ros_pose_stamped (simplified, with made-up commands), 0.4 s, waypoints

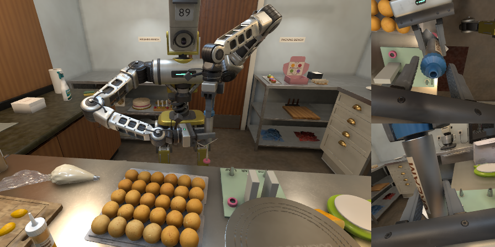R 369 91 189, -9 100 0, 100 9 0, 33. L 371 82 281, 0 0 -100, -93 37 0, 48. Base. Camera 1041 -57 560, -90 6 -44, 7 100 0
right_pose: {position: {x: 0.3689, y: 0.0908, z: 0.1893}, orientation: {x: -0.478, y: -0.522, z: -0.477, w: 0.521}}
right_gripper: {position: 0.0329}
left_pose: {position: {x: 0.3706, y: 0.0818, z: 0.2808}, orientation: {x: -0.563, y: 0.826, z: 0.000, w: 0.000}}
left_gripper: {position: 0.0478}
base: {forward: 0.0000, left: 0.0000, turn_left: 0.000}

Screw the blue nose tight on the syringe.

right_pose: {position: {x: 0.3689, y: 0.0909, z: 0.1889}, orientation: {x: -0.478, y: -0.522, z: -0.477, w: 0.521}}
right_gripper: {position: 0.0000}
left_pose: {position: {x: 0.3704, y: 0.0820, z: 0.2803}, orientation: {x: -0.716, y: 0.699, z: 0.000, w: 0.001}}
base: {forward: -0.0001, left: 0.0000, turn_left: 0.000}
